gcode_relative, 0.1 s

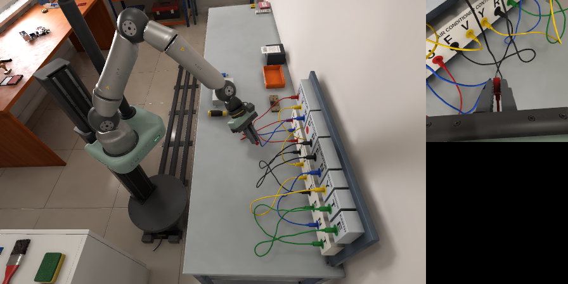R 583 247 981, 61 -11 -79, -19 -98 0, 11. Base. Camera 809 -284 1710, -39 48 -79, 84 53 -10

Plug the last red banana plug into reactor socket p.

G91 G1 X8.6 Y4.0 Z8.4 A0.0 B-1.6 C5.8 S0.0
